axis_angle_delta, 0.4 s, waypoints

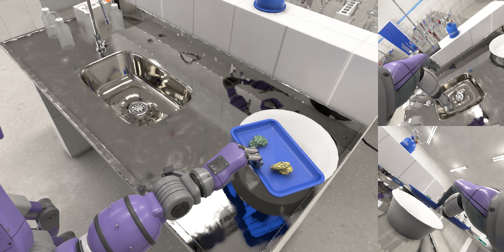R 524 -513 1006, 76 -25 -60, 60 -6 80, 0, tips 16 42 123, 21 55 126, 3 52 125, -13 52 121. L 481 -13 1349, 0 0 -100, -100 0 0, 96, tips 15 12 123, 21 -106 124, 4 -106 125, -13 -107 122. Camera 138 -692 1556, 48 49 -73, 72 -70 1

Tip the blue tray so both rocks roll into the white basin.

right position: 1.9 -1.8 -0.1; rotation: -0.12 -0.12 -0.99 1.7; thumb: 0.1 2.6 -1.3; index: -0.2 -2.3 -1.1; middle: 0.1 -0.7 -0.5; ring: 0.1 -0.4 -0.2
left position: 0.0 0.0 0.0; rotation: -0.48 0.87 -0.11 0.1
